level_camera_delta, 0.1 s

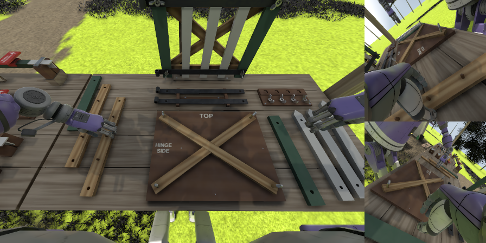R 430 340 173, 0 100 0, -100 0 3, 20, tips 15 29 125, 24 64 126, 6 65 126, -10 40 66. L -333 474 206, 0 100 0, -100 0 2, 56, tips 15 -11 125, 21 -82 126, 4 -82 125, -13 -82 122. Base. Head 0 60. Camera 1333, 0 87 50, 100 0 0

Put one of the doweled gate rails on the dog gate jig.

R500500500500500500501t500500500i500501500m500500500r500500500 L501518501500500500501t500501500i500500500r500500500 B500500500 E500499
